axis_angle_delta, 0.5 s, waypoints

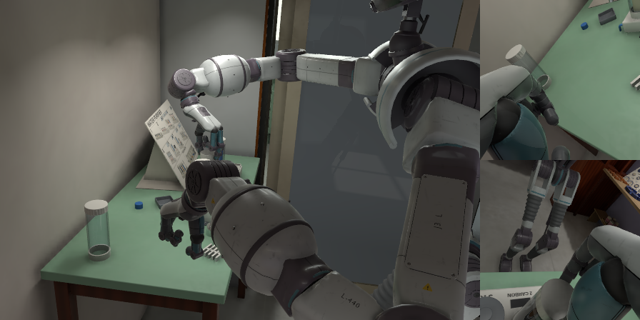R 627 -251 201, -1 -2 -100, -85 53 0, 33, tips 21 21 153, 22 95 154, 9 54 91. L 562 251 133, 0 0 -100, -85 53 0, 18, tips 24 -31 133, 25 -86 136, 9 -54 93. Base. Camera 315 1028 663, 15 -93 -34, -98 -18 6

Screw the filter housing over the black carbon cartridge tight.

right position: 0.0 -0.3 0.0; rotation: 0.00 -0.01 -1.00 60.7; gripper: 1.7; thumb: 0.3 3.1 -0.7; index: 0.5 -3.0 -0.7; middle: 0.0 0.0 -0.8
left position: 0.0 -0.1 0.1; rotation: 0.94 -0.33 -0.03 0.1; gripper: 1.8; thumb: 0.0 0.0 0.0; index: 0.0 0.1 -0.1; middle: 0.0 0.0 0.0
base: 0.0 0.0 0.0
